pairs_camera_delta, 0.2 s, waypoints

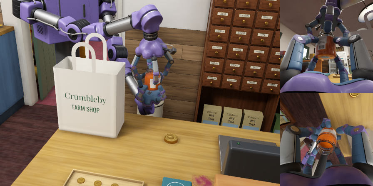R 58 -85 1330, 7 81 58, -98 15 -9, 96, tips 0 -58 179, 58 0 179, 0 58 179, -57 0 178. L 55 -52 1352, 7 -47 -88, -74 -62 27, 71, tips 0 44 179, 46 -1 179, 0 -47 178, -42 0 177. Camera 732, 4 -90 -44

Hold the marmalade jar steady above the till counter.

R: position x=+0 y=+1 z=+0 thumb thumb_x=+0 thumb_y=+0 thumb_z=+0 index index_x=+0 index_y=+0 index_z=-1 middle middle_x=+0 middle_y=+1 middle_z=+0 ring ring_x=+0 ring_y=+0 ring_z=+0 | L: position x=+0 y=-1 z=-1 rotation rx=-0.1 ry=+0.0 rz=+0.0 grip=-15 thumb thumb_x=+0 thumb_y=-32 thumb_z=-15 index index_x=-44 index_y=+4 index_z=-23 middle middle_x=+1 middle_y=+45 middle_z=-22 ring ring_x=+39 ring_y=-2 ring_z=-20
